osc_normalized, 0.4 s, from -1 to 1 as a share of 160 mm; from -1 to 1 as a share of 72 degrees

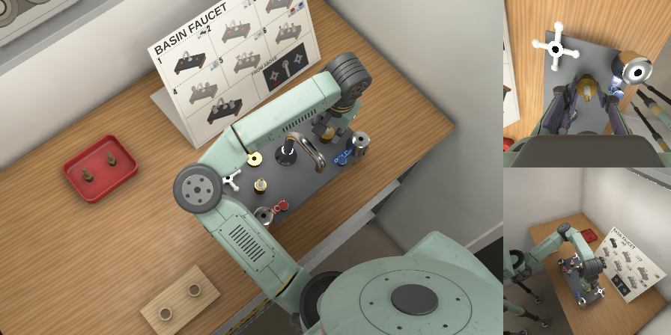R 532 -291 113, 0 0 -100, -97 -25 0, 34. Base. Camera 222 269 1328, 27 -28 -92, -64 -77 5

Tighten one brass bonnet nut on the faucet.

[0.000, 0.002, -0.001, 0.000, 0.000, -0.015, 0.18, 0.000, 0.000, 0.000]
